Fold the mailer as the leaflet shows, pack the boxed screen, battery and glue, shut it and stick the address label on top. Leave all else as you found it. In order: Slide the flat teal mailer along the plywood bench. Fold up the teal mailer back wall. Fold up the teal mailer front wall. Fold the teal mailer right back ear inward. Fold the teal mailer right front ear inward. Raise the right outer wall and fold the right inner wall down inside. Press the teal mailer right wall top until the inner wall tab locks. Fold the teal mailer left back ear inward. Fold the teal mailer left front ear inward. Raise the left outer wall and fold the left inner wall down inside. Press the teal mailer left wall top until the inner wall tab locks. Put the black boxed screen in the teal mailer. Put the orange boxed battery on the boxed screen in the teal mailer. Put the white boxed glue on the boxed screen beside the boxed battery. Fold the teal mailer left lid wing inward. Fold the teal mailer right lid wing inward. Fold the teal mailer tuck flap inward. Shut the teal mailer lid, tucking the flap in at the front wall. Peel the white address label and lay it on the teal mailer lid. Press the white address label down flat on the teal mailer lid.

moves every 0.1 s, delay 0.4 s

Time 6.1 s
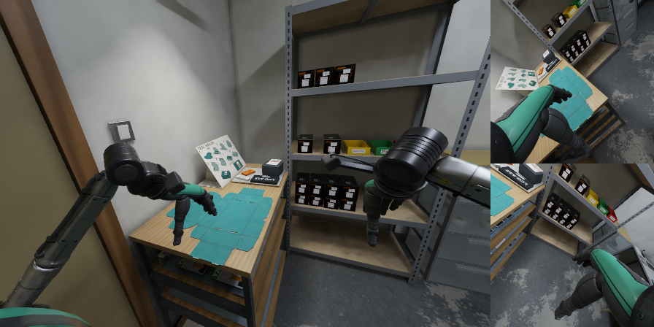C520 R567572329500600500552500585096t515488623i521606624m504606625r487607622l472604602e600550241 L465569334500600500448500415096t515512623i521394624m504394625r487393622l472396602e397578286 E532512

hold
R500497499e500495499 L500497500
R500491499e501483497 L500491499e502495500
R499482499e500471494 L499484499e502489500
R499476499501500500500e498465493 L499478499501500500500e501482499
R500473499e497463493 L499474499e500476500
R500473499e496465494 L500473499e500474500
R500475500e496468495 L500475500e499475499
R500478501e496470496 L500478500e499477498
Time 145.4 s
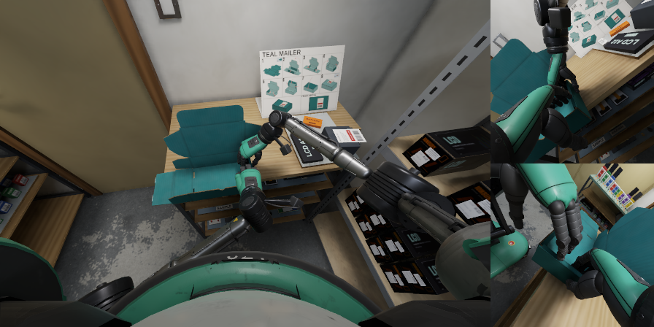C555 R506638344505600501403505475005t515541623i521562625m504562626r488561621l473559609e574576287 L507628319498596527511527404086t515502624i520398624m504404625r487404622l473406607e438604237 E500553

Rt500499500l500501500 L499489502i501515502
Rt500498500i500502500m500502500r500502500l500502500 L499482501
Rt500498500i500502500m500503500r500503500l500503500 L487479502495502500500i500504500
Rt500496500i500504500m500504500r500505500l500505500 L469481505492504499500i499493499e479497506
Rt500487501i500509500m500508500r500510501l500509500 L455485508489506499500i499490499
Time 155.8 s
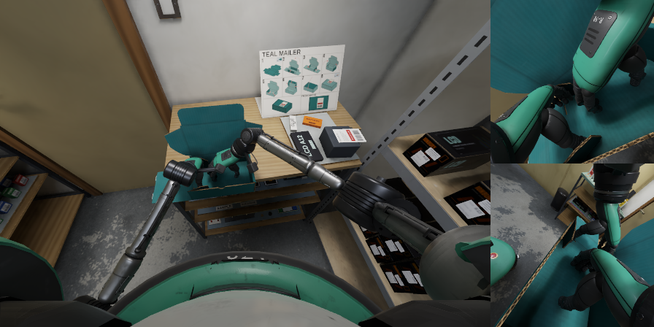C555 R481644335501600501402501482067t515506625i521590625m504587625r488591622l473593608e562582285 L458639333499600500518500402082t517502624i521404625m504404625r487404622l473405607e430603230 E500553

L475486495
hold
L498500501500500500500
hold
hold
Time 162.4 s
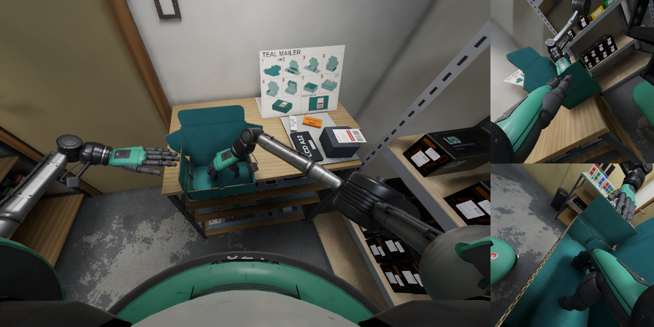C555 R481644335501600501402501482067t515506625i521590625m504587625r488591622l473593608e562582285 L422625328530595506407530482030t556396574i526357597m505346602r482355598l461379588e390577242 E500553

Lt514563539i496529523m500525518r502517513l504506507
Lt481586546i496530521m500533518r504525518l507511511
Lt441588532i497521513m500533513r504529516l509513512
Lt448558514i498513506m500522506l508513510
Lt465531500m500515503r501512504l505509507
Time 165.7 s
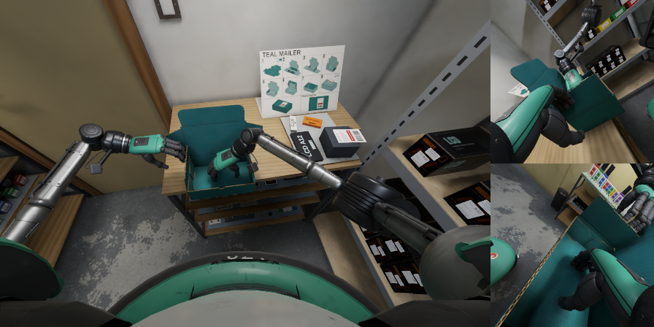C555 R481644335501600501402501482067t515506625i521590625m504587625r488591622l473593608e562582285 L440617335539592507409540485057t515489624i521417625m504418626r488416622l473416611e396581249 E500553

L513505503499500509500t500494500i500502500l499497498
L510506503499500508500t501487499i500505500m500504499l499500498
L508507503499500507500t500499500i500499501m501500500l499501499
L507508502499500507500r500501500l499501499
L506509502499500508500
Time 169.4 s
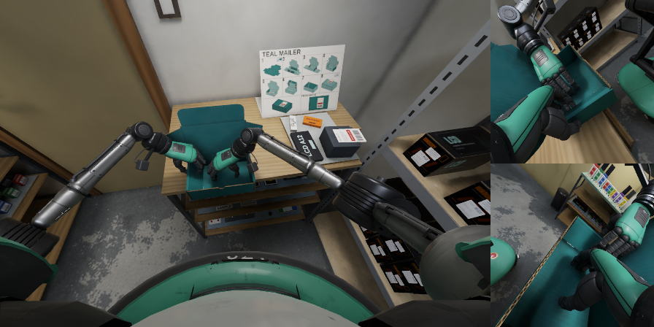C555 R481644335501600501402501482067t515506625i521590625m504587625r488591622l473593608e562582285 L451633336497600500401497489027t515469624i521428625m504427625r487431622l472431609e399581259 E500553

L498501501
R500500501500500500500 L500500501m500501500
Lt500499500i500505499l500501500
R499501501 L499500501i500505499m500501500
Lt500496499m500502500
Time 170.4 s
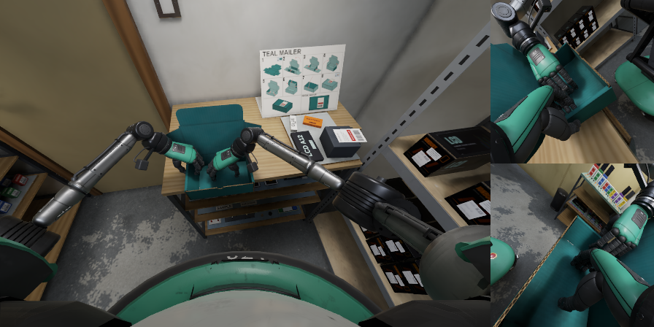C555 R481643335500600501402500482071t515504625i521591625m504590625r488591622l473593608e563582284 L450634336494600500401494491021t515468623i521432625m504431625r487433621l472434609e400580259 E500553

R506512497m501500501 Lt501491497i500509498m500503499
Rt501498500 Lt501491497r500501500
L497502500t502490497i499511497m500504499r500502500
L497502500499501500500t502489497i499512497
Rt502497499i501498500m502499501 Lt502488496m500505499
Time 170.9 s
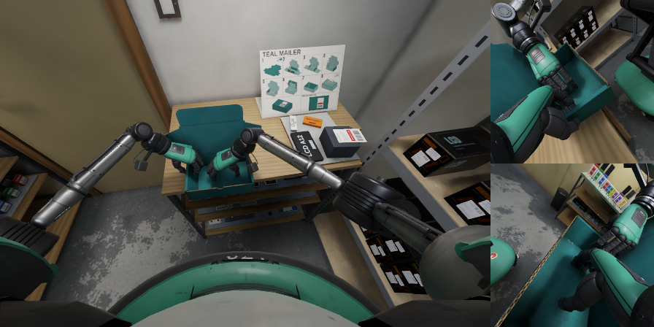C555 R481644335501600501402501483072t514504625i521591625m503591625r488591622l473593608e563582284 L449634336495600500401495491017t515464622i521433625m504433625r487434621l472436609e399581259 E500553

Rt502496500 Lt502487496i500513497r500503499
Rt502496500m502498502 Lt502486495i500514496
Ri500498501 Lt502485494m501506498
Rt502496500 L497501500t502484494i500515496
Rt502495500 L497499500t502483493
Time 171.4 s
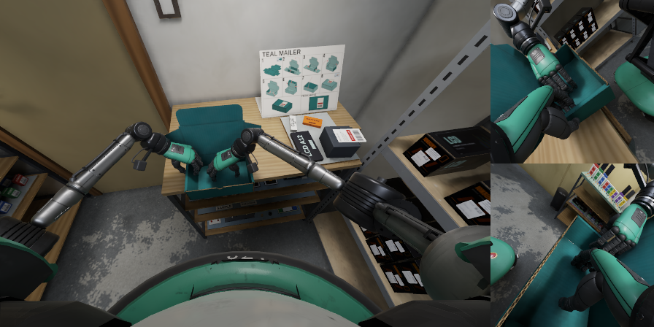C555 R481644335501600501402501483072t514505624i521592625m503592625r488591622l473593608e563582284 L449634336496600500400496492016t515464623i521433625m504433625r487434622l472436609e399580259 E500553

Rm502498501 Lt502482493i499516495m500507498
L498498500t502480492i499518494m500508497l500502500
Ri499500500m502498501
Rt503494499 Lt503478491i499520494m500509497r501503499
Lt503477490
Rm502497501 Lt503476489i499521493m500510496
Ri499500499 Lt503475488i500522492l500501500
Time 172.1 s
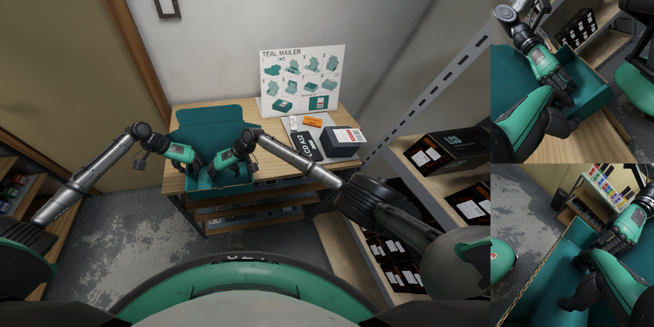C555 R481644335500600501402500483071t514504625i522590626m504591625r488591622l473593608e563582284 L449634336495600499400495492015t516463623i521433626m504433625r487435621l472437609e399580259 E500553

Rt501498500 Lt503474487m501511496
Lt504473487i500523492
Rt500499501
Rt500500501
Rt500501501m501496502
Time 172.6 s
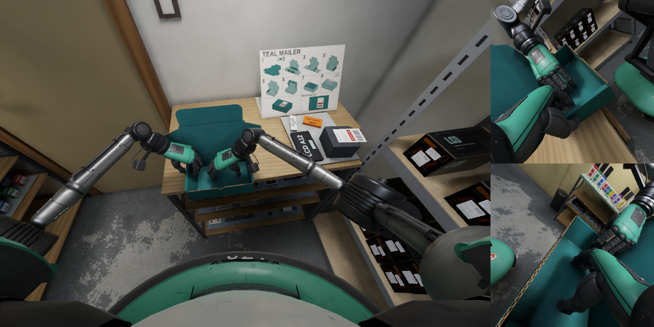C555 R481644335499600501402500483075t516500624i521590625m504592625r488591622l473593608e563582284 L449634336495600499400495492014t515463623i521433626m504434625r488436621l472438609e399580259 E500553

hold
Rt499501500 L499498501t503473487m500508497r500502500l500502500
Rt499502500
Ll501503500
R505511498i500496501m500495501r500497500l500496501
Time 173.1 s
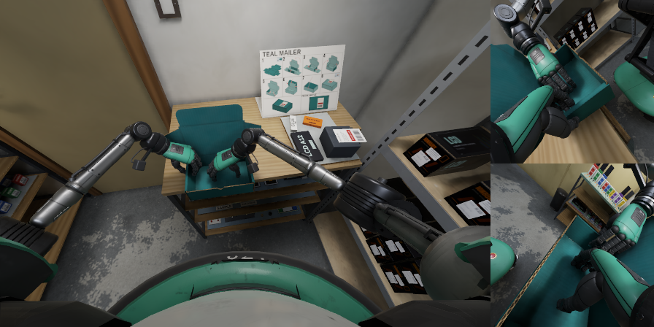C555 R481644335500600501401500483075t516500625i521590625m504591625r488591622l473593608e563582284 L448634336495600499400495492008t516461622i522437625m505437624r488438620l472439609e399580259 E500553

R505502498t499505500m500495500r500496500 Li498518493m500506498r500502500
R505492498
R504484497499503497500t499505500
R503479497499508497500t500506500i500497500m500499500 Lt503475488i500519493m500507498r500502499l500502499
R503481494499513496500t501519499i500490499m500496499
R503484493499516495500t500503500i501500500m500499500
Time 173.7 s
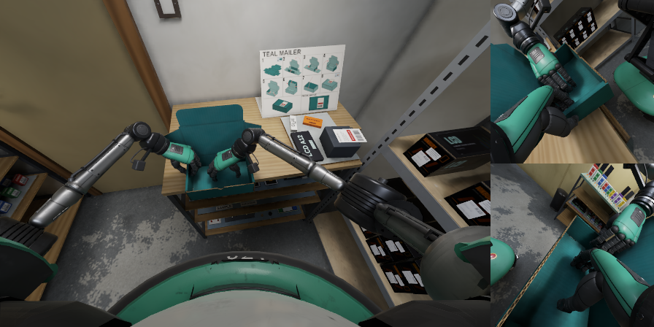C555 R482643334500600501402500483072t516502625i521588626m504591625r488589622l473589609e564582284 L448634335495600499400495492004t516458622i521439625m504439624r488439621l473441609e399580259 E500553

R502486492499518495500t500496500m500501500 Lt502481491i498516494m500504498r500501500l500501500
R502486492499519495500i500506500 Lt502483493i498514495m500503499r500500501l500499500
R502486492499519495500
R501486492499519495500 Lt502483493r500501500l500501500
R500486492499518495500 Lt502482492i499515495m500505499r500502499l499500500
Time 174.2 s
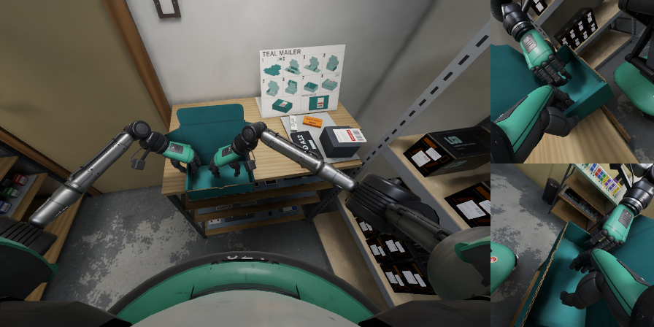C555 R484635332506600499400506500050t516517624i521580625m504584625r488587622l473589609e570582283 L448633336495600500400495492003t516458622i522440625m504440624r488440620l473442609e399580259 E500553

R499487492499518496500t500497500i500503500m500502500r500502500l500502500
R495492491500519497500t500492500i500509500m500508500r500508500l500507498
R491497490500519499500t500491500i500509500m500509500r500509500l500508497
R488499489500519500500
R486500489500519501500
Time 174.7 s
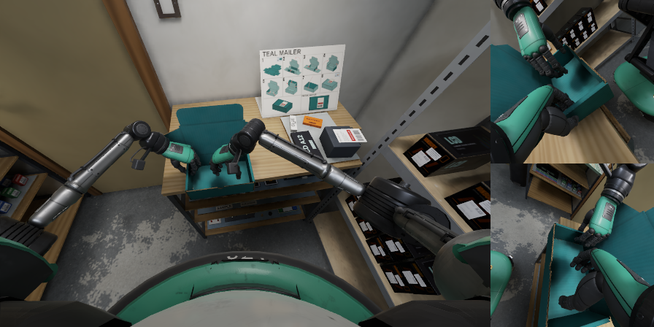C555 R485627327514599494407515534064t515507625i521586625m504587625r488587622l473589609e573582281 L448633336495600499400495492004t515459623i521439625m504440624r488440621l473442609e399580258 E500553

R486501489501519500500
R486501489501519500500
R486500490501520500500
R485501490501520501500
R484501490501519501500
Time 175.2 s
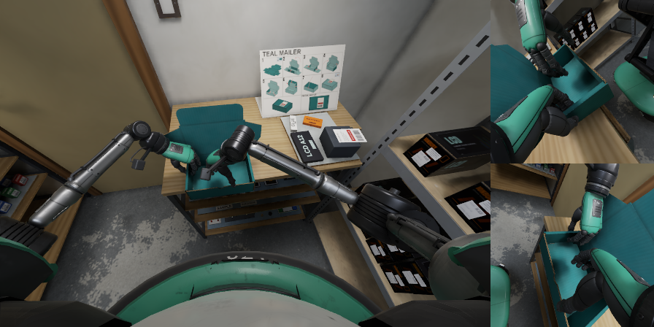C555 R480625322513599489425517564082t515498625i521595625m504596625r488596622l473595607e569586279 L448633336495600499400495492004t515459623i520440626m503440625r488441621l472442609e399580258 E500553

R484502490501518501500
R485504491505515502500e485505494
R486507491510512503500
R486510490515509504500
R485512490517507505500
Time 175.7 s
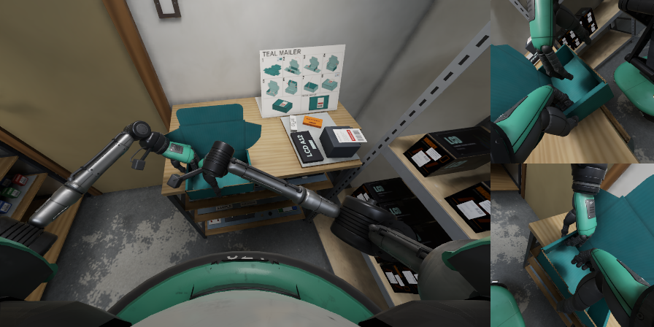C555 R472626317507599487452515587083t515498625i521595625m504596625r488596622l473596607e560590274 L448633336495600499400495492004t515459623i520440626m503440625r488441621l472442609e399580258 E500553

R486513490517506505500
R487512491516506505500
R491507495510504503500
R497503498
R500500500501500500500
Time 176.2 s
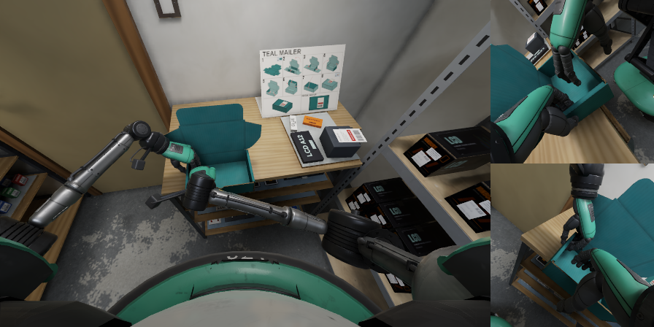C555 R464630312499600506472494596083t515498625i521596625m504596625r488596622l473596607e555594269 L448633336495600499400495492004t515459623i520440626m503440625r488441621l472442609e399580258 E500553

hold
hold
R500500500
hold
hold
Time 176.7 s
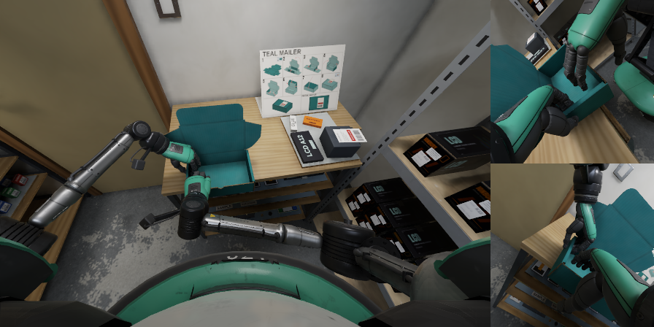C555 R460633310496598521478478595083t515498625i521596625m504596625r488596622l473596607e553596265 L448633336495600499400495492004t515459623i520440626m503440625r488441621l472442609e399580258 E500553

R501499499
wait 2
Lt501482493i500516494m501504499
hold
R499500500
R496500499
R495499499
R495500499
R495500499
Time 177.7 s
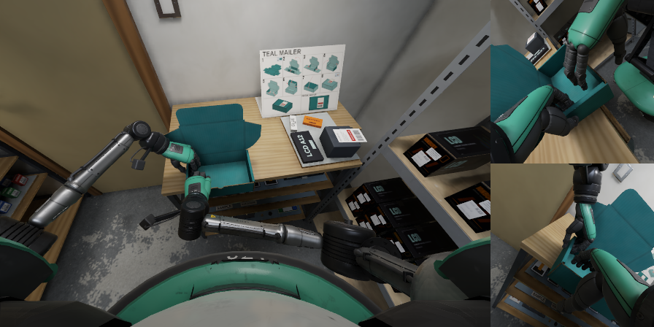C555 R460633310496597522478478595083t515498625i521596625m504596625r488596622l473596607e553596265 L448633336495600499400495492004t515459623i521440626m504440625r488441621l472442609e399580258 E500553

R494500499
R494499499
R494500499
R495500499
R495500499
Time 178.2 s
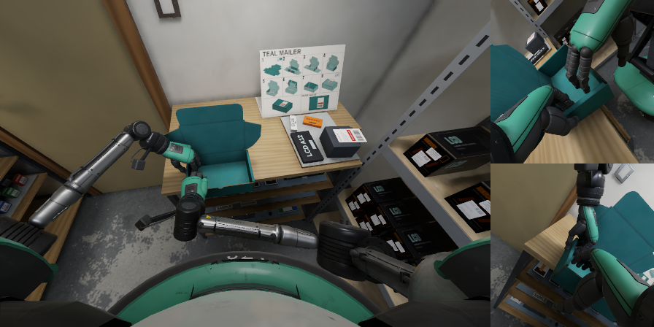C555 R458633310496597522478478595083t515498625i521596625m504596625r488596622l473596607e551596264 L448633336495600499400495492004t515459623i521440626m504440625r488441621l472442609e399580258 E500553

R496500499e496498503
R497500499 Lt503477489m500504498l500501500
Ri502500500 Lt504474487i499517493m500505498r500502499
R500500500500500500500 L500500500t505471485i499518492r500503499
Lm500506498
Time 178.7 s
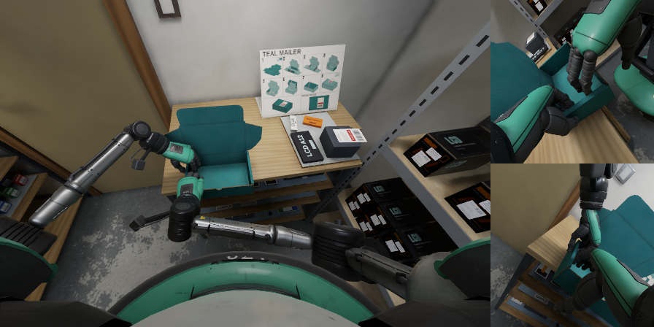C555 R455633309496597522478478595083t515498625i520596625m504596625r488596622l473596607e548596264 L448633335495600499400495492004t514460623i521441625m504440625r488441621l472441609e399580258 E500553

hold
hold
Ri502501500 Ll499502500
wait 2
R501496500500499500500i502500500 Lt504477489i500515494m501504498r501502499
R502491500 Lt503481492i500513495m501503499
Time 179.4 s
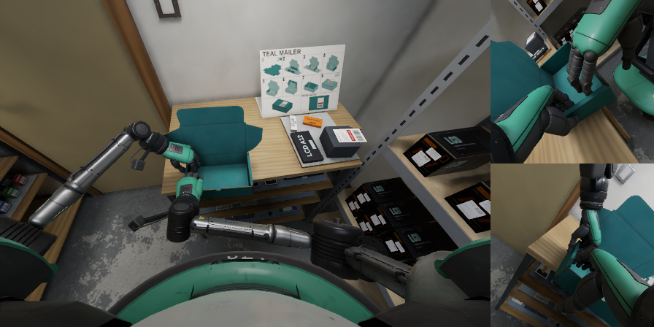C555 R455633309496597522479478595083t515498625i521596625m504596625r488596622l473596607e548596265 L448633335495600500400495492004t515460623i520441625m504440625r487440621l473441609e399580258 E500553

R501487501 Lt503484493i500512496m500502499r500501500
R500487501500499501500 L500501500t503486494i499511496m500501499
R497491500 Lt502487495i499510496l499501500
R494496500i500501500 L500502500t502488496m500501500
R494501500i499500500 Lt502489496i500509497
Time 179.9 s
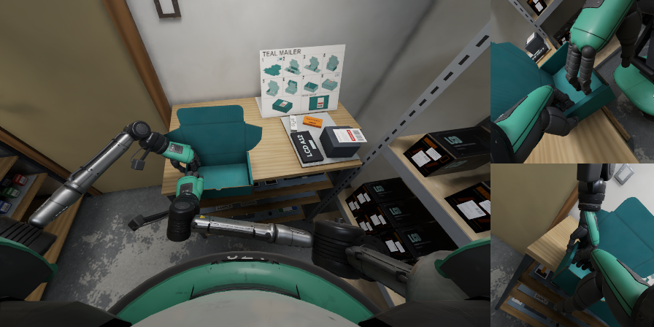C555 R455631309495597522478478595083t515498625i522596625m504596625r488596622l473596607e548596265 L448633336495600500400495492004t515460623i521441625m504440625r488441621l472442609e399580258 E500553

R497507500 Lm500501500
R500511500i499499500 L499502500l499500500
R500511500
R501513500499500499500 Li499509497
R501516501i500498501
